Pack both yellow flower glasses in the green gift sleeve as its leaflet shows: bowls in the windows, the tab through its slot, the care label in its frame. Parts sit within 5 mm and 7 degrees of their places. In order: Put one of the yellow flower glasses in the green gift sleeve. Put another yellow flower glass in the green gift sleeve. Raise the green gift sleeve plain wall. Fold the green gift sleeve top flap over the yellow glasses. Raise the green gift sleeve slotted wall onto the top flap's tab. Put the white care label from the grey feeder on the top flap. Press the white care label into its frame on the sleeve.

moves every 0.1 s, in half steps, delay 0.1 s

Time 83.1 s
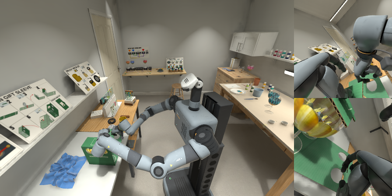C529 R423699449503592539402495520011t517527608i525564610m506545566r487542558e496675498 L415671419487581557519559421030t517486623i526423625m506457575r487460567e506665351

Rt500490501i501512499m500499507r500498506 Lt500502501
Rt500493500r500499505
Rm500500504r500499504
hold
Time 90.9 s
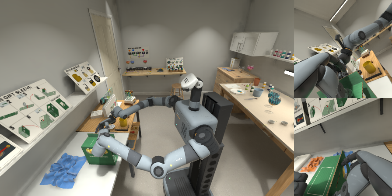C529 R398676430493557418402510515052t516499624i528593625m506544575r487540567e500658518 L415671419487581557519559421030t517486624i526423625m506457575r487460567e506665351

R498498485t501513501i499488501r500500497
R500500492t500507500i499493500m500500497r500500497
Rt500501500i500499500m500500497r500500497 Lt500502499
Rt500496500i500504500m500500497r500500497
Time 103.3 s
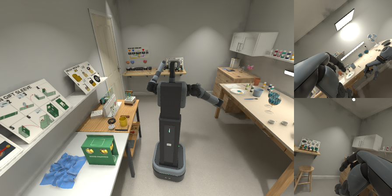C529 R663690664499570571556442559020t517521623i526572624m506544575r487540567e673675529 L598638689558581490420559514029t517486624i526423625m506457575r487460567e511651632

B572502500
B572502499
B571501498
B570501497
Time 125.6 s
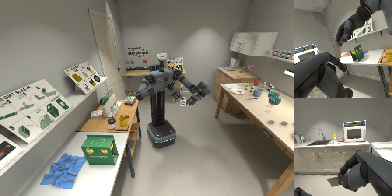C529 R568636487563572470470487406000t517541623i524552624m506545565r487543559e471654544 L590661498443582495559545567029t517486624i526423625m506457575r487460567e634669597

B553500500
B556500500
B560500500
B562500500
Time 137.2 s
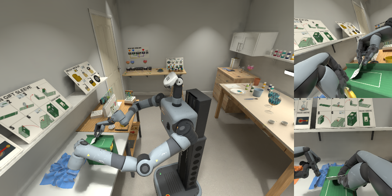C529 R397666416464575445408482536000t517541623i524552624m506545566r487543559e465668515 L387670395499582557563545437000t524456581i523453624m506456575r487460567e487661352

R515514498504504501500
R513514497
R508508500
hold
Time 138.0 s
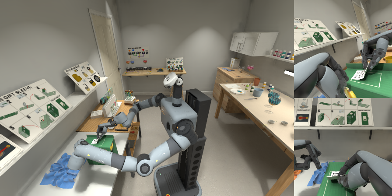C529 R400670416462576447409481537000t517541623i524552624m506545566r487543559e465669514 L387670395499582557563545437000t524456581i523453624m506456575r487460567e487661352

R504500495
R504500493
R504500493
hold
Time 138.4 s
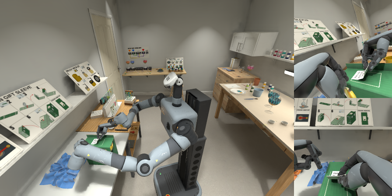C529 R400670415461576448410481538000t517541623i524552624m506545566r487543559e465669513 L387670395499582557563545437000t524456581i523453624m506456575r487460567e487661352

hold
hold
R493492502
R485484502498498499500
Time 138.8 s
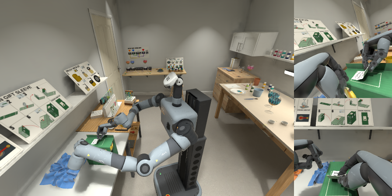C529 R401670415461576448410481538000t517541623i524552624m506545566r487543559e465669513 L387670395499582557563545437000t524456581i523453624m506456575r487460567e487661352

R481480503496496499500
R480480505496494499500
R482480505496496499500
R482480505496496501500
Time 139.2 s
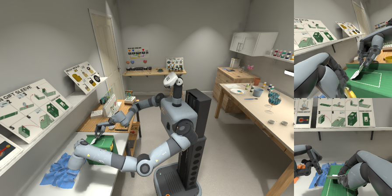C529 R396666415464575445408482536000t517541623i524552624m506545566r487543559e464667514 L387670395499582557563545437000t524456581i523453624m506456575r487460567e487661352

R482480503496496501500
R482480503496496499500
R490478499e493484502
R497480497t501504498
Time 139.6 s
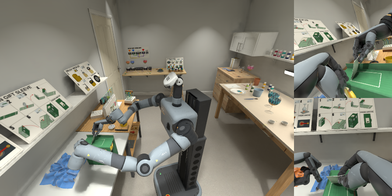C529 R393662416465574442407483534000t517541623i524552624m506545566r487543559e464666514 L387670395499582557563545437000t524456581i523453624m506456575r487460567e487661352

R501486498
hold
hold
hold
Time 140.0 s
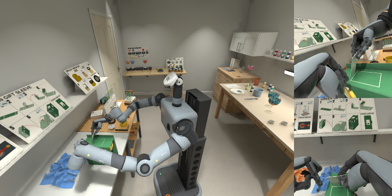C529 R393659416466574442407483534000t517541623i524552624m506545566r487543559e462664514 L387670395499582557563545437000t524456581i523453624m506456575r487460567e487661352

R500504500497502495500
R499508502494502490500
R499512502496502491500
R502514501
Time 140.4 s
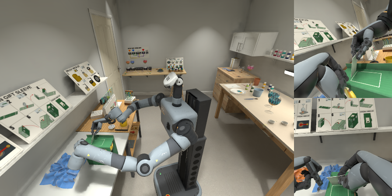C529 R393660416468574440407487535000t517541623i524552624m506545566r487543559e463664514 L387670395499582557563545437000t524456581i523453624m506456575r487460567e487661352

R508516500501502498500
R513516499
R515516500
R515514500500502500500
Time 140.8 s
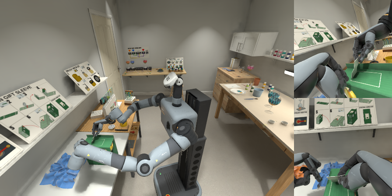C529 R394663416469574441407490536000t517541623i524552624m506545566r487543559e463666514 L387670395499582557563545437000t524456581i523453624m506456575r487460567e487661352

R513514499502502501500
R513514497
R515514498
R515514500502502501500
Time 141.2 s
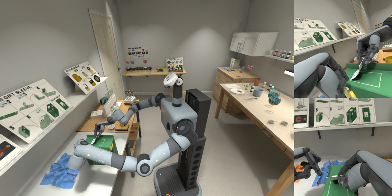C529 R397667415468574441408489537000t517541623i524552624m506545566r487543559e465668514 L387670395499582557563545437000t524456581i523453624m506456575r487460567e487661352

R513514499
R511512499
R507508498
R504502499
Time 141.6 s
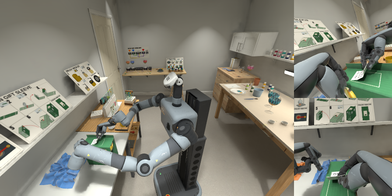C529 R400669415467575442408489538000t517541623i524552624m506545566r487543559e466669514 L387670395499582557563545437000t524456581i523453624m506456575r487460567e487661352

hold
hold
R500500500 L500502516500494500500
L499504533500486500500
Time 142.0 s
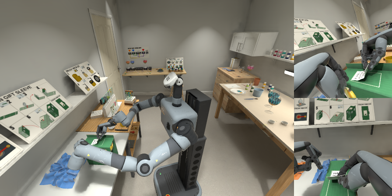C529 R400670415467575442408489537000t517541623i524552624m506545566r487543559e466669514 L387670396499582557563545437000t524456581i523453624m506456575r487460567e487662352

L499506548500480500500
L499506556500476500500
L500508554500478500500
L500512546499482502500
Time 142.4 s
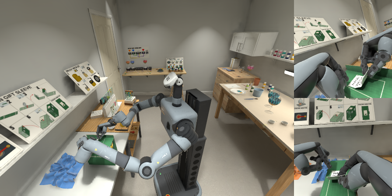C529 R400670415467575442408489537000t517541623i524552624m506545566r487543559e466669514 L386671406491582556572545447000t524456581i523453624m506456575r487460567e491670353

L500520529501490502500
L503526513502496501500
L505524504
L508516502
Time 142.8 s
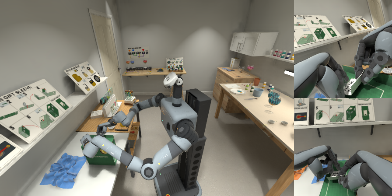C529 R400670415467575442408489537000t517541623i524552624m506545566r487543559e466669514 L386676411486582556575545452000t524456581i523453624m506456575r487460567e493675354

L506508500
hold
hold
Li500501500
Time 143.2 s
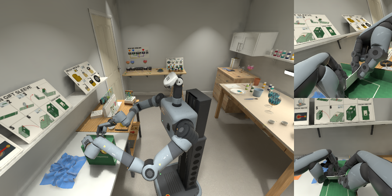C529 R400670415467575442408489537000t517541623i524552624m506545566r487543559e466669514 L387677411486582556575545452000t524456581i524452624m506456575r487460567e494675354

hold
L500502500
L500504500
hold
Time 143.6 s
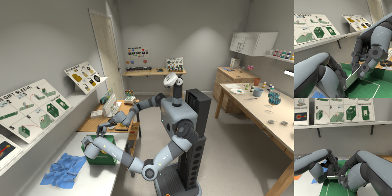C529 R400670415467575442408489537000t517541623i524552624m506545566r487543559e466669514 L387677411486582556575545452000t524456581i524452624m506456575r487460567e494675354

hold
Rt501502499i500498499
Rt501500500i500499500 Li500502499
Rt500499500i500501500
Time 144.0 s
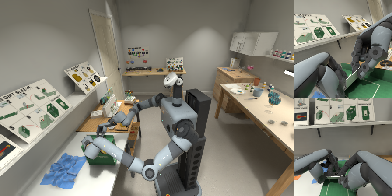C529 R400670415467575442408489537000t517541623i524552624m506545566r487543559e466669514 L387677411486582556575545452000t524456581i524452624m506456575r487460567e494675354

Rt500498500i500502500 Lt500499500i500501500
Rt500497500i500503500 L500504500
Rt500497500i500503500
Rt501492500i501507500m500499503r500499503
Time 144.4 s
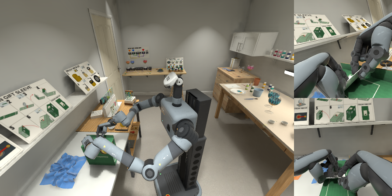C529 R400670415467575442408489538000t516539623i524555624m506545566r487543559e466669514 L387677411486582556575545452000t524456581i524453624m506456575r487460567e494675354

Rt501490501m500499505r500499505
Rt501490501i500505501m500500506r500498506 Li500501499
Rt500492501m500500505
Rr500499503
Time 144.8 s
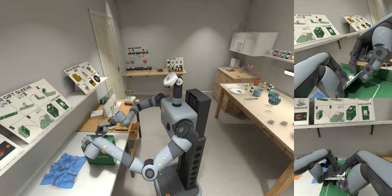C529 R400670415467575442408489537005t517531623i525561624m506544571r487541563e466669514 L387677411486582556575546452000t524456581i523453624m506456575r487460567e494675354

Rm500500502
Rt500499501 Li500500499
hold
R506498500t500501500
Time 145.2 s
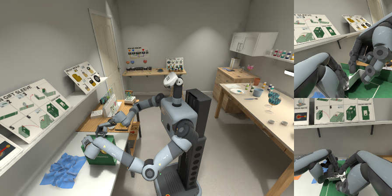C529 R400670415467575442408489537009t517527624i525562625m506544574r487540566e466669514 L387677411486582556575545452000t524457581i523453624m506456575r487460567e494675354

R515498500t500504500
R521496500e499496504
R523496498
R526496497 Li500499500
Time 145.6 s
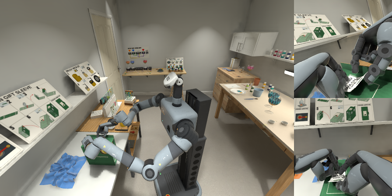C529 R403669415467575442408489537007t517529624i525562625m506544574r487540566e466669515 L387677411486582556575545452000t524457581i523453624m506456575r487460567e494676354

R532496498
R536494498
R536492498
R537484496
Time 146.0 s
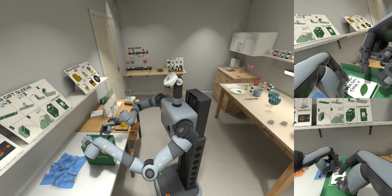C529 R410668415467575442408489538006t517530624i525562625m506544574r487540566e466670515 L387677411486582556575545452000t524457581i523453624m506456575r487460567e494676354

R538470496e491490493
R534464497
R526468497
R517478499 Li500499500
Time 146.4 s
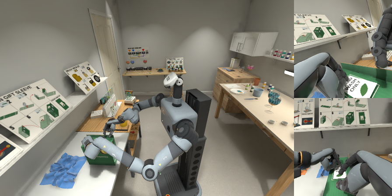C529 R418662414467575442408489538006t517530624i525562625m506544574r487540566e465669513 L387677411486582556575545452000t524457581i524453624m506456575r487460567e494676354

hold
Li500498500
Li500498500
Li500497500
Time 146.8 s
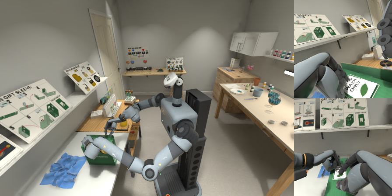C529 R420660414467575442408489538006t517530624i525562625m506544574r487540566e464669513 L387677411486582556575545452000t524457581i524453624m506456575r487460567e494676354

R504498507 L504498501
R510494524 L511490499
R520486547 L523486498i500497500
R532478573 L538490498i500498501
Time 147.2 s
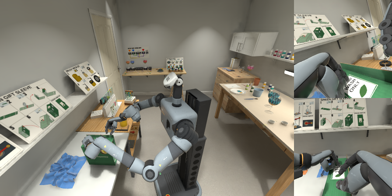C529 R421659417468575442408489537006t517530624i525562625m506544574r487540566e465669515 L389676411487582556575545452000t524456581i524452624m506456575r487460567e495676353

R537476568e545546525 L537500500i500499500
R529482552e561620446 L520506502i500501500
R516490538e575654380 L504510499
R509496534e584634349 L499512496i500501500
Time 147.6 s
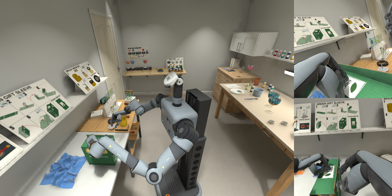C529 R429654432468574442408489537006t517530624i525562625m506544574r487540566e479689510 L394677411486582556575545452000t524456581i524452624m506456575r487460567e499680351

R513494535e587596337 L501510498
R517492536e587560331
R516494533e585528330 L500506500i500502499
R509498521e559506377
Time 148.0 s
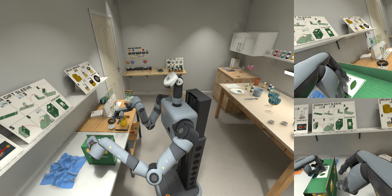C529 R432652439467574442408489537006t517530624i525562625m506544574r487540566e498704475 L395677411486582556575546452000t524456581i524451624m506456575r487460567e500680351

R504500507502500499500e526496445
Re506498487 L504498501498500499500
L510488501
L523486498
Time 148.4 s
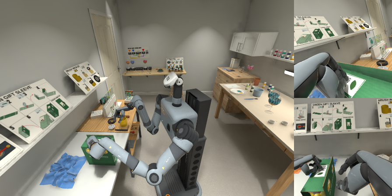C529 R432652441468575442408489537006t517530624i525562625m506544574r487540566e501703468 L395676411486582556575545452000t524456581i523453624m506456575r487460567e500680350

L538494496i500499500
L534506497
R500500500 L515516498
L502514501
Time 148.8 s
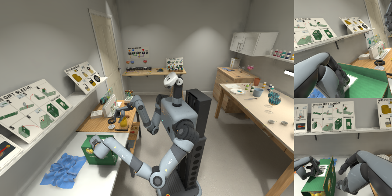C529 R432652440468575442408489537006t517530624i525562625m506544574r487540566e501703468 L401676410486582556575545452000t524457581i523453624m506456575r487460567e504683348

L499508502
hold
hold
L499496502
L499480502
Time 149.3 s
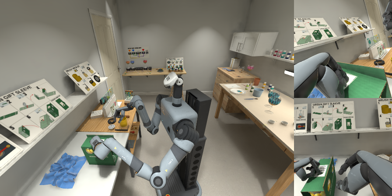C529 R432652440468575442408489537006t517530624i525562625m506544574r487540566e501703468 L402677410486582556575545452000t524457581i524452624m506456575r487460567e505684348

L501464498
L504454493
L506456479
L505460458
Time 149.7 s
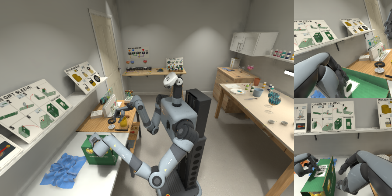C529 R432652441468575442408489537006t517530624i525562625m506544574r487540566e501703468 L402670409486582556575545452000t524457581i524452624m506456575r487460567e503681347

L508464436
L510466420
L511470416
L509472422
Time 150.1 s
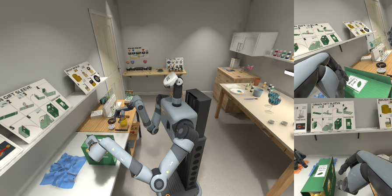C529 R432652441468575442408489537006t517530624i525562625m506544574r487540566e501703468 L404662395486582556575545452000t524457581i524452624m506456575r487460567e504678342

L506478440
L503484459
L502492478
hold
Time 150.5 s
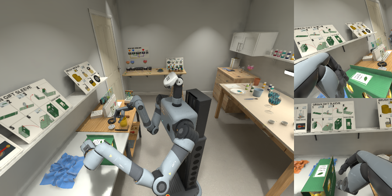C529 R432652440468575442408489537006t517530624i525562625m506544574r487540566e501703468 L405658383486582556575545452000t524457581i524452624m506456575r487460567e505675337

hold
hold
hold
hold
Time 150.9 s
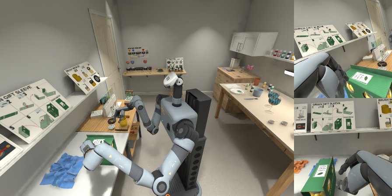C529 R432652441468575442408489537006t517530624i525562625m506544574r487540566e501703468 L405658382486582556575545452000t524457581i524452624m506456575r487460567e506675336

hold
hold
hold
hold
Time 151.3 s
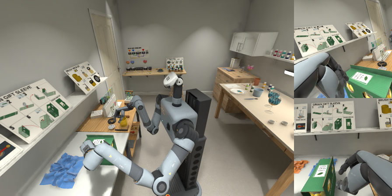C529 R432652441468575442408489537006t517530624i525562625m506544574r487540566e501703468 L405658382486582556575545452000t524457581i524452624m506456575r487460567e505675336

done
